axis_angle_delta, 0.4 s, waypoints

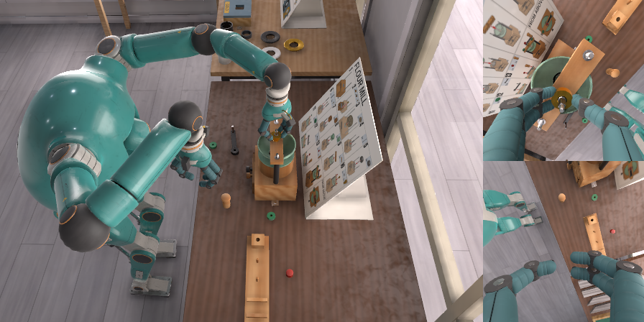R 386 -252 346, 0 0 -100, 96 -30 0, 19, tips 0 -19 129, 12 17 131, -12 17 130. L 592 -4 246, 1 1 -100, -87 -50 -1, 21, tips 0 19 145, 12 -19 146, -12 -20 146. Base. Camera 549 -874 1221, -5 62 -79, 100 3 -3

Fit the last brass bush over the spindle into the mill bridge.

right position: 0.0 0.0 0.0; thumb: 0.0 0.0 0.0; index: 0.0 0.0 0.0; middle: 0.0 0.0 0.0
left position: -0.1 0.1 -0.7; rotation: -0.15 0.96 -0.25 0.1; gripper: 0.6; thumb: 0.0 -1.6 -0.6; index: 0.0 1.2 -0.4; middle: 0.0 1.6 -0.6
base: 0.0 0.0 0.0
